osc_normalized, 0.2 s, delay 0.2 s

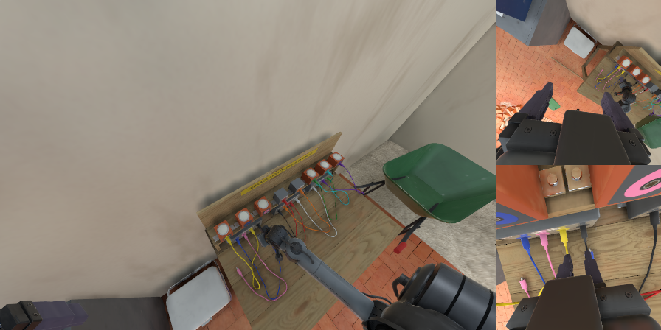R 365 -241 84, 33 -1 -94, -5 -100 0, 25. L 321 210 652, 0 0 -100, 38 -92 0, 94. Base. Camera 221 -44 955, 50 -36 -79, -58 -81 0

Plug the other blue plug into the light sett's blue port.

[-0.035, -0.069, 0.002, -0.010, 0.019, 0.006, 1.00, 0.000, 0.000, 0.000, 0.000, 0.000, 0.000, -1.00, 0.000, 0.000, 0.000]
